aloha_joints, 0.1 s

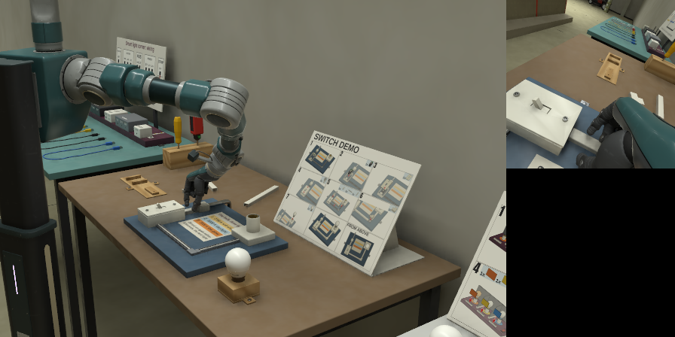R joints 43 86 -84 112 124 -37 -64, 308 -254 33, -24 16 -96, 47 88 3, 17, tips 15 25 125, 15 70 126, 7 43 74, -10 40 66, -21 39 60. Torso joints 777. Base. Camera -1096 -1207 688, 84 44 -31, 46 -89 -1
[0.756, 1.496, -1.473, 1.951, 2.158, -0.651, -1.114, 0.17, 0.015, 0.025, 0.125, 0.015, 0.070, 0.126, 0.007, 0.043, 0.074, -0.010, 0.040, 0.066, -0.021, 0.039, 0.060, 0.777, 0.000, 0.000, 0.000]

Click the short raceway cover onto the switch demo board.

[0.735, 1.502, -1.478, 1.931, 2.195, -0.649, -1.171, 0.17, 0.015, 0.024, 0.125, 0.015, 0.069, 0.126, 0.007, 0.043, 0.074, -0.010, 0.040, 0.066, -0.021, 0.039, 0.060, 0.777, 0.000, 0.000, 0.000]
